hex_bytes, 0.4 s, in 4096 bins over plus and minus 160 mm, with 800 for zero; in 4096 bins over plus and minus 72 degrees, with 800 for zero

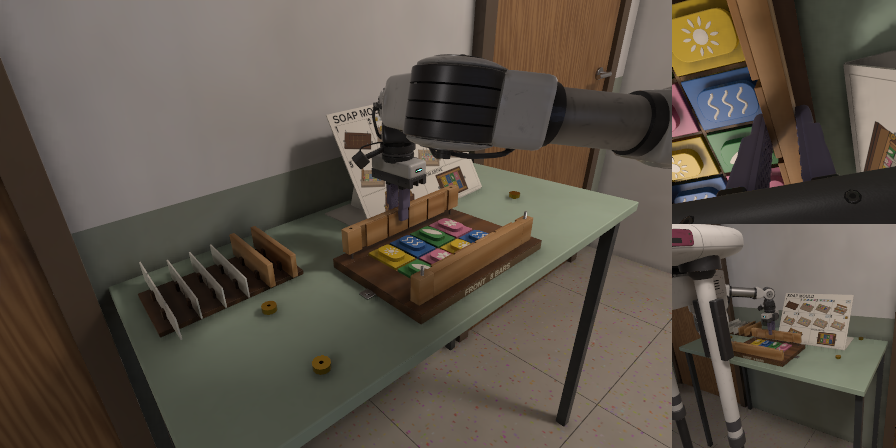R 107 364 790, 0 100 0, -60 0 80, 19. Base. Camera 445, -3 44 90, 100 7 0

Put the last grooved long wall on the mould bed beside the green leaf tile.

801802887800800800EC7800800800
